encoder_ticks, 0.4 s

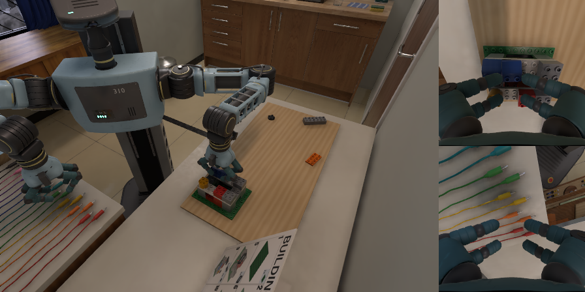R joints 126 43 -113 120 -66 80 129, 385 -132 886, 0 0 -100, -50 86 0, 32, tips 19 -24 109, 19 24 109, -19 24 109, -19 -24 109. L joints 86 88 -78 129 -85 96 91, 355 328 844, 0 0 -100, 66 75 0, 25, tips 19 21 109, 19 -20 109, -19 -21 109, -19 21 109. Torso joints 541. Base. Camera 845 266 1451, -71 9 -69, 14 99 -2
3482,2542,760,3415,1292,2962,3519,32,19,-24,109,19,24,109,-19,24,109,-19,-24,109,3025,3044,1157,3518,1079,3140,3079,25,19,21,109,19,-20,109,-19,-21,109,-19,21,109,541,0,0,2048

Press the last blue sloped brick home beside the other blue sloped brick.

3482,2543,760,3416,1292,2962,3519,32,19,-24,109,19,24,109,-19,24,109,-19,-24,109,3017,3016,1152,3508,1062,3133,3092,24,19,20,109,19,-20,109,-19,-21,109,-19,20,109,541,0,0,2048
